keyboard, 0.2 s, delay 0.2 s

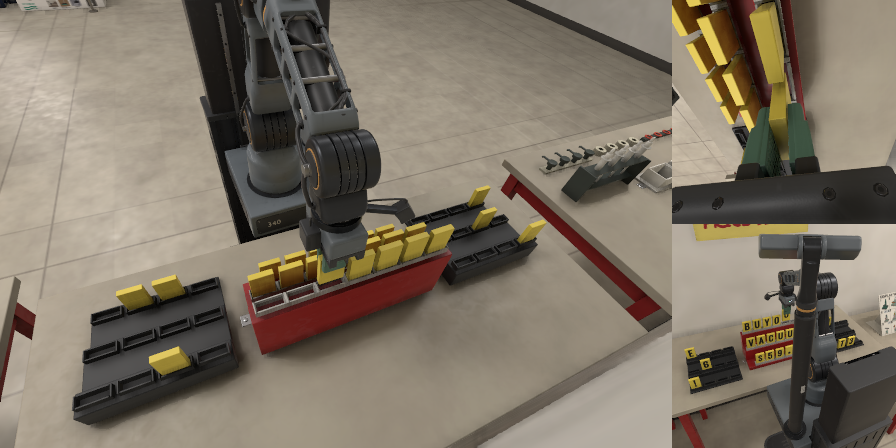R 22 426 296, 0 100 -1, 39 -1 -92, 11. Base. Camera 658, 5 76 65, 100 -6 0

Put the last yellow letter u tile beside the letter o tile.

> f7 x11
